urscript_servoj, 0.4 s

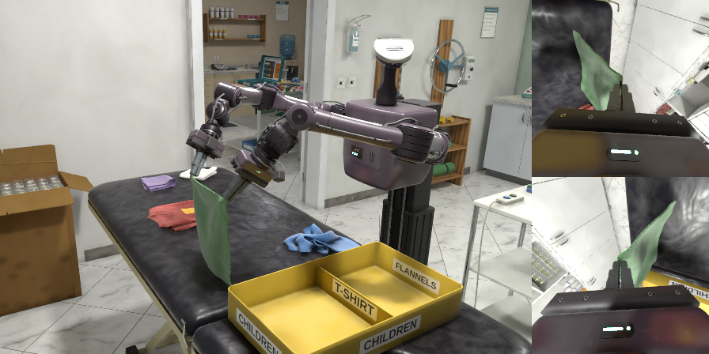R joints 109 36 -97 76 -58 6 43, 705 -133 1130, 55 34 -77, -83 7 -56, 2. L joints 106 34 -91 75 -61 3 43, 706 107 1132, 55 -34 -76, 82 7 56, 3. Torso joints 722. Base. Camera 1244 1192 1576, -49 -82 -31, -86 51 2
servoj([1.9054, 0.6358, -1.6882, 1.3284, -1.0187, 0.1133, 0.7489]) # right
rq_move(249) # right
servoj([1.8480, 0.5854, -1.5926, 1.3069, -1.0602, 0.0463, 0.7453]) # left
rq_move(249) # left
set_torso([0.722])
set_base([0.000, 0.000, 0.0000])

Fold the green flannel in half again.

servoj([1.9054, 0.6367, -1.6882, 1.3302, -1.0178, 0.1116, 0.7490]) # right
rq_move(255) # right
servoj([1.8479, 0.5864, -1.5925, 1.3085, -1.0591, 0.0445, 0.7455]) # left
rq_move(255) # left
